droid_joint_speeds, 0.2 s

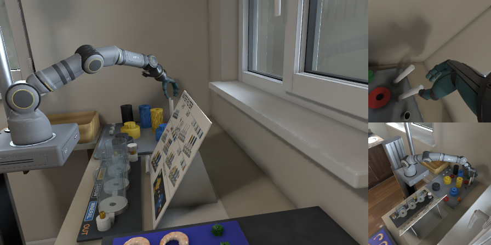R joints -20 60 34 50 -48 37 27, 605 383 169, 7 5 -100, 86 50 9, 32, tips 13 17 105, 17 61 105, 4 62 106. Torso joints 562. Base. Camera 484 -1009 449, 12 95 -29, 99 -14 -5

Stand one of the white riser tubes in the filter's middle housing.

[0.01, -0.03, -0.01, 0.06, 0.00, -0.02, 0.03, 0.60, 0.000, 0.000, 0.000, 0.000, 0.000, 0.000, 0.000, 0.000, 0.000, 0.000, 0.000, 0.000, 0.00]
